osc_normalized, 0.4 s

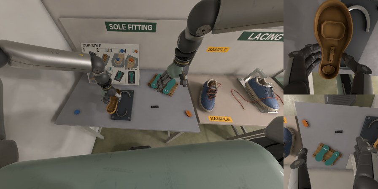R 444 -197 262, 0 0 -100, 0 100 0, 126, tips 0 -75 145, 23 74 147, 0 74 147, -23 74 147. L 498 167 73, -2 0 -100, -12 -99 1, 52, tips 0 39 145, 23 -35 146, 0 -31 146, -23 -34 146. Base. Camera 127 -7 654, 57 -5 -82, -9 -100 0

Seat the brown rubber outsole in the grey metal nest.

[0.000, 0.002, 0.001, 0.000, 0.000, 0.000, -1.00, 0.000, 0.000, 0.000, 0.000, 0.000, 0.000, 0.000, 0.000, 0.000, 0.000, 0.000, 0.000, -0.013, -0.191, -0.027, 0.004, -0.007, 0.000, 0.40, 0.000, 0.000, 0.000, 0.000, 0.000, 0.000, 0.000, 0.007, -0.002, 0.000, 0.000, 0.000, 0.000, 0.000, 0.000]
